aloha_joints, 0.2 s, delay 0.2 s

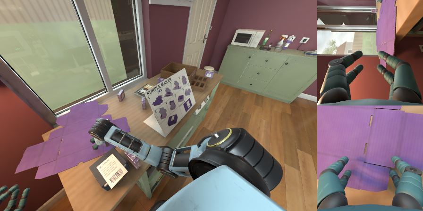R joints 24 -3 -28 94 -3 -92 126, 553 -57 847, 46 4 -89, -11 -99 -10, 94, tips 19 -56 131, 19 55 131, -19 55 131, -19 -55 131. L joints -11 34 4 96 -52 39 84, 531 271 900, 79 -62 0, 0 0 -100, 33, tips 19 25 131, 19 -24 131, -19 -24 131, -19 25 131. Torso joints 682. Base. Head -43 41. Camera 113 -57 1391, 55 -51 -66, -68 -73 0
[-0.190, 0.587, 0.076, 1.676, -0.901, 0.673, 1.473, 0.30, 0.019, 0.025, 0.131, 0.019, -0.024, 0.131, -0.019, -0.024, 0.131, -0.019, 0.025, 0.131, 0.422, -0.057, -0.483, 1.638, -0.044, -1.599, 2.193, 0.85, 0.019, -0.056, 0.131, 0.019, 0.055, 0.131, -0.019, 0.055, 0.131, -0.019, -0.055, 0.131, 0.682, 0.000, 0.000, 0.000, -0.752, 0.720]

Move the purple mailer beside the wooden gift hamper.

[-0.188, 0.588, 0.075, 1.675, -0.901, 0.673, 1.475, 0.30, 0.019, 0.025, 0.130, 0.019, -0.024, 0.131, -0.019, -0.024, 0.131, -0.019, 0.025, 0.131, 0.460, -0.154, -0.558, 1.539, -0.054, -1.589, 2.243, 0.85, 0.019, -0.056, 0.131, 0.019, 0.056, 0.130, -0.019, 0.044, 0.134, -0.019, -0.056, 0.131, 0.682, 0.000, 0.000, -0.001, -0.750, 0.720]
